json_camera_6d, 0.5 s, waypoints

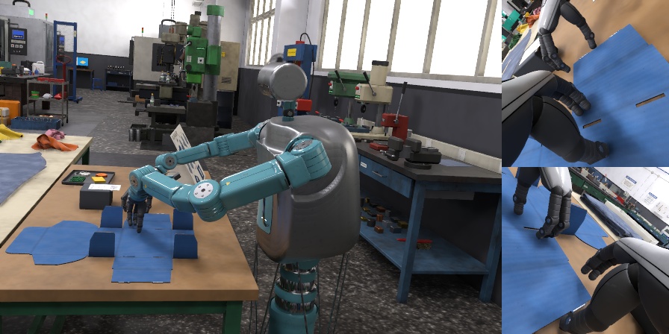R -424 159 1796, -15 99 -6, -69 -15 -71, 66, tips 14 6 124, 21 87 126, 4 88 125. L -391 199 1644, -10 97 21, 47 23 -85, 54, tips 15 -12 125, 21 -81 125, 4 -81 125. Base. Camera 577, 9 -98 -20
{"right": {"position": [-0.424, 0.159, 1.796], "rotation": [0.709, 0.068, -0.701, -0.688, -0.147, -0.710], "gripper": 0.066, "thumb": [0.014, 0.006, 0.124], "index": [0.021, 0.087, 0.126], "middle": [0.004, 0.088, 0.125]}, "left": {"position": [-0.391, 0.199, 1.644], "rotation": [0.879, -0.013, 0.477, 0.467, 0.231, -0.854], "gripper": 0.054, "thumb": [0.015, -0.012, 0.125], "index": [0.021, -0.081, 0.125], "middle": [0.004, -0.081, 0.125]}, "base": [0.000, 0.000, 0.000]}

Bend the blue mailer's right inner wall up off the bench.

{"right": {"position": [-0.422, 0.158, 1.788], "rotation": [0.709, 0.065, -0.702, -0.689, -0.146, -0.710], "gripper": 0.065, "thumb": [0.016, 0.007, 0.125], "index": [0.021, 0.087, 0.126], "middle": [0.004, 0.088, 0.125]}, "left": {"position": [-0.392, 0.209, 1.645], "rotation": [0.879, -0.016, 0.477, 0.466, 0.243, -0.851], "gripper": 0.039, "thumb": [0.015, -0.017, 0.125], "index": [0.021, -0.081, 0.125], "middle": [0.004, -0.082, 0.125]}, "base": [0.000, 0.000, 0.001]}
